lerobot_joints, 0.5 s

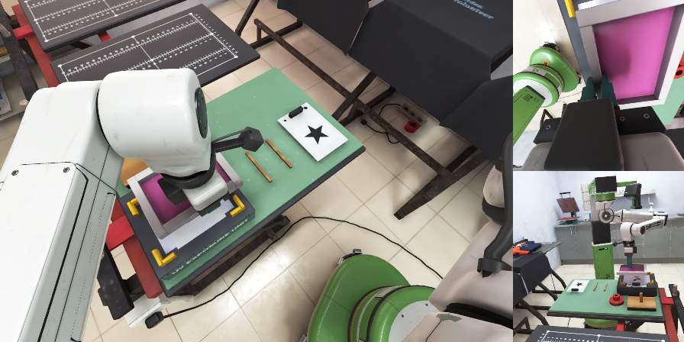R joints -77 82 97 129 -79 -89 -123, 626 71 147, 0 0 -100, 94 -34 0, 14. Torso joints 438. Base. Head -56 63. Camera 477 143 537, 25 -38 -89, -83 -55 0
{"j1.pos": -77.0, "j2.pos": 82.3, "j3.pos": 97.3, "j4.pos": 129.1, "j5.pos": -79.4, "j6.pos": -89.3, "j7.pos": -123.0, "grip.pos": 15, "t1.pos": 437.5, "forward.pos": 0.0, "left.pos": 0.0, "turn_left.pos": 0.0, "pan.pos": -56.3, "tilt.pos": 63.0}

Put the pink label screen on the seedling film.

{"j1.pos": -81.6, "j2.pos": 80.3, "j3.pos": 101.8, "j4.pos": 127.1, "j5.pos": -75.1, "j6.pos": -86.9, "j7.pos": -117.3, "grip.pos": 0, "t1.pos": 438.0, "forward.pos": 0.0, "left.pos": -0.1, "turn_left.pos": 0.0, "pan.pos": -56.3, "tilt.pos": 62.9}
